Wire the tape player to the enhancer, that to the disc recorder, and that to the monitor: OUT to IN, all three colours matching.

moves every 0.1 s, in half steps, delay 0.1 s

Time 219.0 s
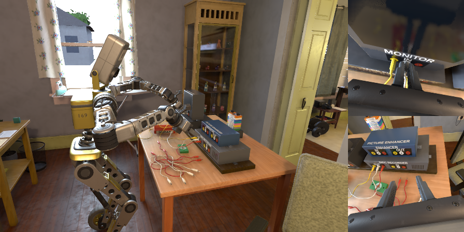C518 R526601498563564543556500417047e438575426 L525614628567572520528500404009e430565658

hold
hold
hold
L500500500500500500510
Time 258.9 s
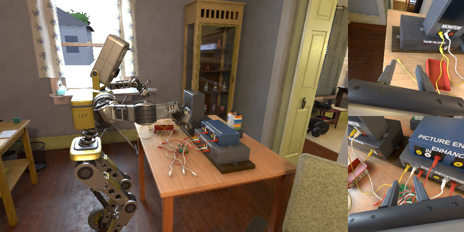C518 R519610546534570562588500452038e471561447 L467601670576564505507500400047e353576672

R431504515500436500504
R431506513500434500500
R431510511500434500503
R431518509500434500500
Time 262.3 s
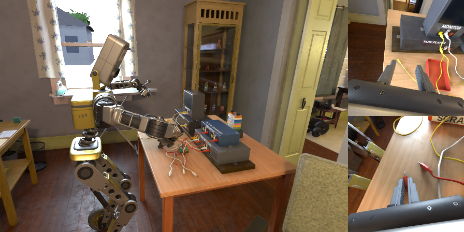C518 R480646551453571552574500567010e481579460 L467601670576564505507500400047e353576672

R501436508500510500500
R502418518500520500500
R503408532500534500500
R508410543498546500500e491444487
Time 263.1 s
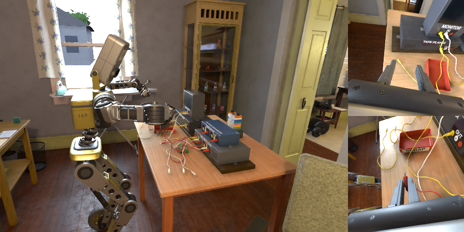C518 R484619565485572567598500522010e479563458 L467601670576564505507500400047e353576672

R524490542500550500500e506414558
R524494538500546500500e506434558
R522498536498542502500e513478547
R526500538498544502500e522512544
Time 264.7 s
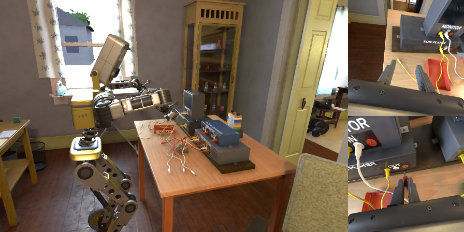C518 R514629602562576520531500405010e486561523 L467601670576564505507500400047e353576672

R527538507
R520522504
R510508503
hold
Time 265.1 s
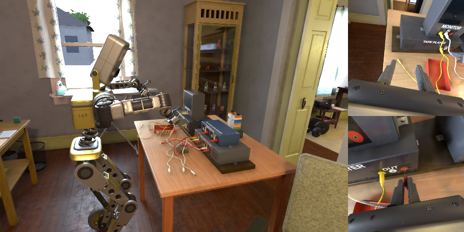C518 R519636604562576520532500405010e486567525 L467601670576564505507500400047e353576672

hold
R500500500
R502500500500502500490
R504500500502502496500
R504498502503504494500
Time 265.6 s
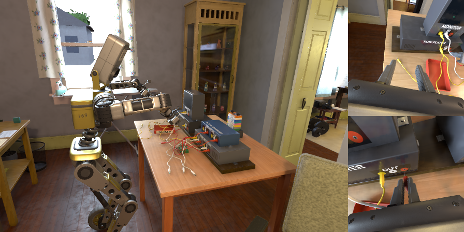C518 R519636604562575520531500405010e486567526 L467601670576564505507500400047e353576672

R506500501
R510500503
R510500503
R510500503
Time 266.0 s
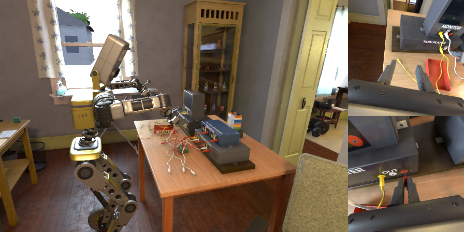C518 R521636604565573520529500404010e485568526 L467601670576564505507500400047e353576672

R510500503
R512500503
R512500503
R514500503
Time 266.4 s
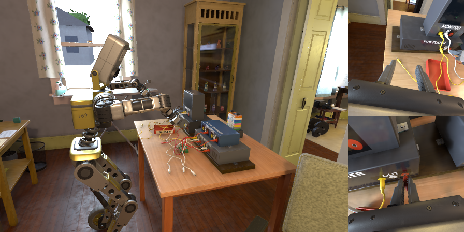C518 R522636605565574520530500404010e485568527 L466601670576564505507500400047e353576672

R517500504
R519500504
R519500504
R520500504
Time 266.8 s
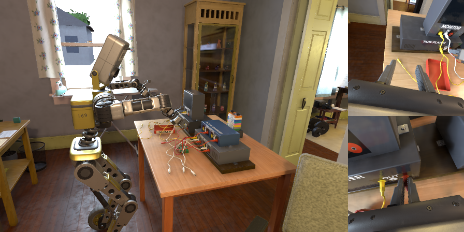C518 R524636605564574520530500404010e485569527 L466601669577564505507500400047e353576672

R523500506
R522500504502500496500
R519498504
R514498503
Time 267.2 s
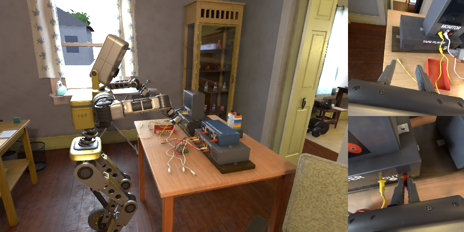C518 R524636605564575519529500404010e485569527 L466601669577564505507500400047e353576672

R512498503
R508498501
R504498500
R500498500
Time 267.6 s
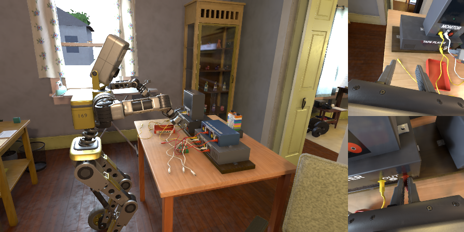C518 R524636605564574520530500404010e485569527 L466601670576564505507500400047e353576672

hold
R500498500
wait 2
R500498500500500498510
hold
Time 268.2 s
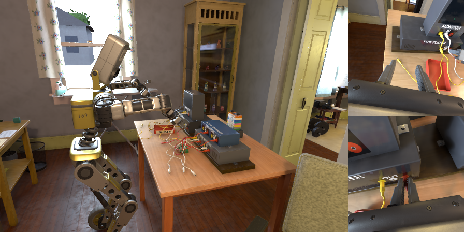C518 R524636605565573520530500404019e485569527 L467601670576564505507500400047e353576672

hold
hold
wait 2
R487488495
R475472490500500502505
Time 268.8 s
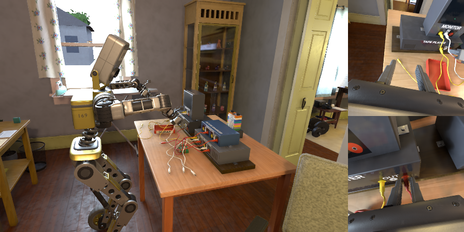C518 R524636605565573520529500404020e485569527 L467601670576564505507500400047e353576672

R468454481500504500500
R469442471500508500516e502452476
R483436447500514500500e504446461
R497436426500522500505
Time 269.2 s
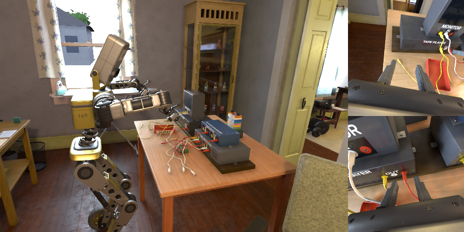C518 R518627601566573519527500404041e486562523 L467601670576564505507500400047e353576672

R507452407500530500500
R510472397500534500500
R511488390500536500500
R511498386500538500500e504486441
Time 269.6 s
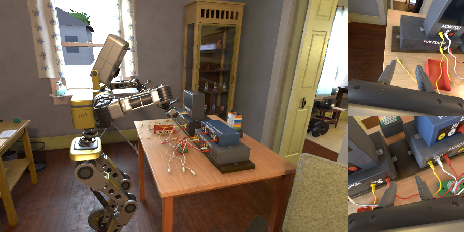C518 R518617583568573506508501400046e488554511 L467601670576564505507500400047e353576672

R511502384498538498500
R509500387498538498500
R509500387500538500500
R509500387500536500500
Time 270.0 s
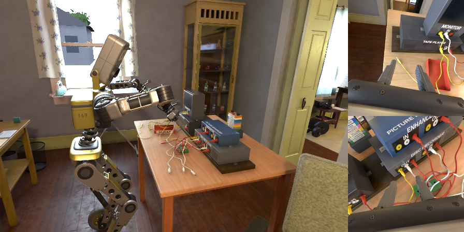C518 R520616559568572487481500402046e488552498 L467601670576564505507500400047e353576672

R507502387498536500500e492496437
R507502389498536500500e490498437
R507500391500538500500e488502437
R507500389500538500500e484504435
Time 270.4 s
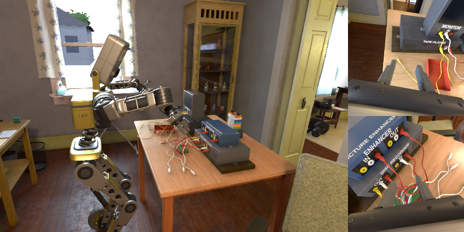C518 R522616535562572470456500410046e487552484 L466601670576564505507500400047e353576672

R505500389498536500500e482508436
R505500389498536498500e478506436
R505506391498536498500
R504518395498536500500
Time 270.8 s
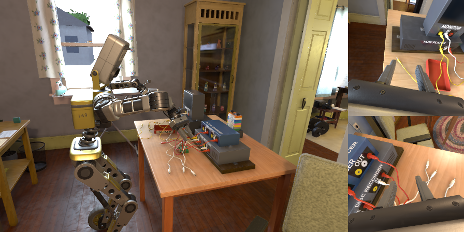C518 R523617508551571452431501428046e482553466 L467601670576564505507500400047e353576672

R504538403498532500500
R503558413500528500500
R503570429500522500500
R503572445498518500500
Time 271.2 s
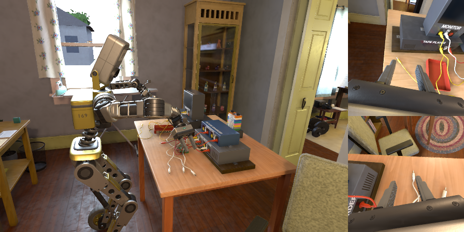C518 R524624490540571442418500443046e479558459 L467601670576564505507500400047e353576672

R500560464498512498500
R500540478500508498500e499526492
R501520488e500518496
Re497508494
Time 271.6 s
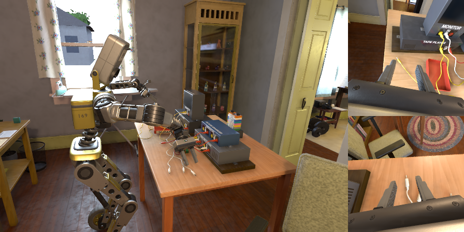C518 R525636481534571438412500452046e479565457 L467601670576564505507500400047e353576672

R500500502500500500500
hold
R500502500500500500474
R506512497502502502500
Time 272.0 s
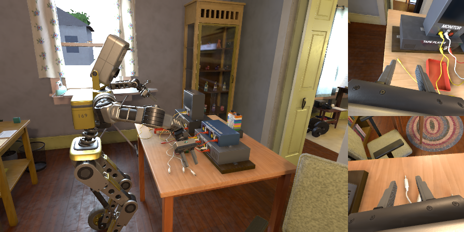C518 R525637481534571438412500453040e479566456 L467601670576564505507500400047e353576672

R509526493502504504500
R509534493502504504500
R508536495502504502500
R504530498
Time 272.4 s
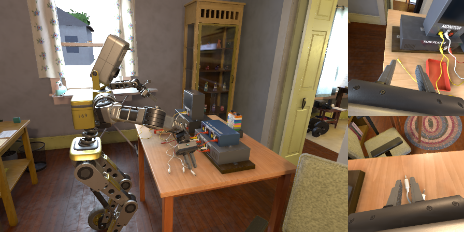C518 R526642480531572438411499455020e480568457 L467601670576564505507500400047e353576672

R502522500
R500512500
hold
hold
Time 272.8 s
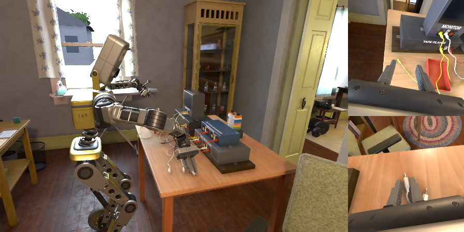C518 R527647479530573438410499456020e481570459 L467601670576564505507500400047e353576672

R500500500500500500480
hold
hold
hold
